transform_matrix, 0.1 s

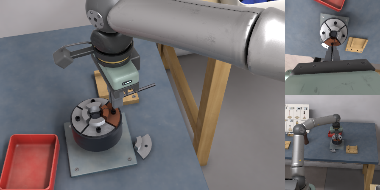R 560 -251 143, 1 0 -100, 21 -98 0, 4. Camera 638 256 768, -16 -62 -77, -97 24 1
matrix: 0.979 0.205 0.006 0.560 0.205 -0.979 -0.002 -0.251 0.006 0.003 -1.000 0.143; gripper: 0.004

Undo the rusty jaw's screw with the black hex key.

matrix: 0.978 0.207 0.006 0.560 0.207 -0.978 -0.002 -0.251 0.006 0.003 -1.000 0.140; gripper: 0.000
